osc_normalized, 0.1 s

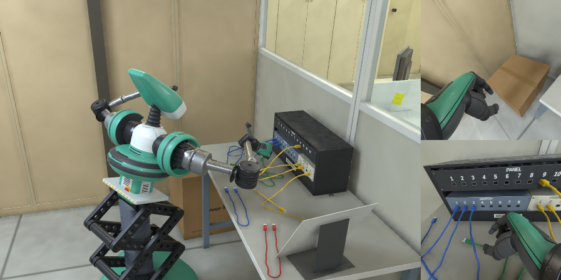R 647 -236 849, 47 44 -77, 72 -69 4, 15, tips 15 26 125, 15 69 126, 6 44 74, -10 40 66, -21 39 60. L 490 345 962, 14 -17 -98, -76 -65 0, 14, tips 15 -27 124, 15 -68 126, 6 -43 74, -10 -40 66, -21 -39 59. Base. Camera -875 -1395 1776, 64 65 -41, 72 -70 0

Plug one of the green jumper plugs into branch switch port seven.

[0.012, -0.013, -0.068, 0.000, 0.000, 0.000, 0.69, 0.000, 0.000, 0.000, 0.000, 0.000, 0.000, 0.000, 0.000, 0.000, 0.000, 0.000, 0.000, 0.000, 0.000, 0.000, 0.000, 0.000, 0.000, 0.000, 0.000, 0.000, 0.71, 0.000, 0.000, 0.000, 0.000, 0.000, 0.000, 0.000, 0.000, 0.000, 0.000, 0.000, 0.000, 0.000, 0.000, 0.000, 0.000, 0.000, 0.000]
